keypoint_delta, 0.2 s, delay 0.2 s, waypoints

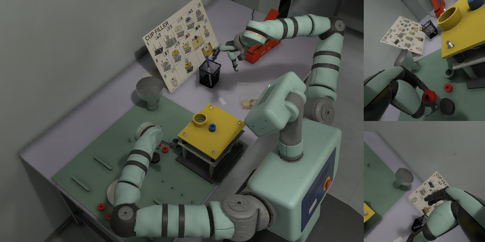R 151 898 1004, 0 100 0, -78 0 62, 81, tips 13 -10 103, 18 89 104, 3 90 105. L -102 1085 773, -1 100 0, -3 0 -100, 14, tips 13 -21 104, 13 -57 105, 5 -38 55. Base. Camera 1993, -1 78 63, 100 1 0

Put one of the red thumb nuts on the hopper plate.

R500500500500500500500500500 L577449519498501515500501487t501490498i501509498m500500500 B500500500
